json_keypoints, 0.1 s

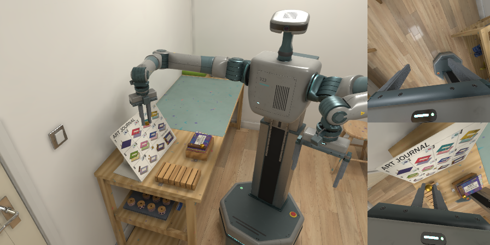R 532 -486 299, 0 -1 -100, -94 34 -1, 24. L 473 310 350, 0 0 -100, 0 -100 0, 128. Base. Camera 1254 397 1013, -63 -55 -55, -64 77 -4
{"right": {"points": [532.1, -485.3, 418.7, 553.3, -493.6, 298.8, 511.7, -478.8, 298.6]}, "left": {"points": [473.0, 310.5, 469.6, 472.7, 236.4, 349.7, 472.6, 384.4, 349.6]}, "base": [0.0, 0.0, 0.000]}

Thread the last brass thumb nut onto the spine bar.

{"right": {"points": [523.6, -444.7, 398.7, 541.3, -447.2, 278.7, 505.5, -442.2, 278.8]}, "left": {"points": [473.2, 310.7, 469.4, 472.8, 236.5, 349.6, 472.7, 384.5, 349.3]}, "base": [-0.1, 0.0, 0.000]}
